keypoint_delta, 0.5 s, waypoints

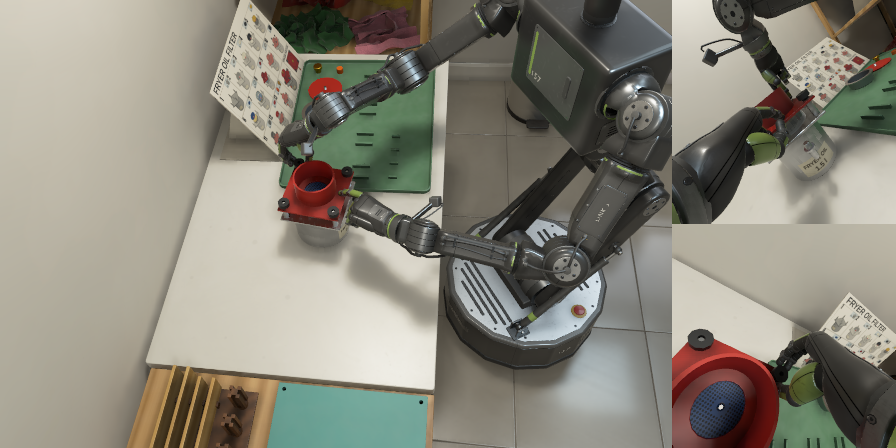R -203 1162 1002, 0 100 0, -92 0 39, 23, tips 11 27 124, 24 66 125, 7 65 125, -10 40 63, -21 39 56. L -66 1213 865, -46 81 36, 64 58 -49, 0, tips 33 -78 95, 29 -110 121, 5 -40 64, -10 -38 58, -22 -37 55. Base. Camera 2087, -8 82 57, 100 9 0

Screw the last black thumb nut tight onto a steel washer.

R500500499505500503493500498t502500500i500504500m500504499r500500501l500500500 L499503501504502497503503497t500499500i499507503m500500500r500500500l500500500 B500500500
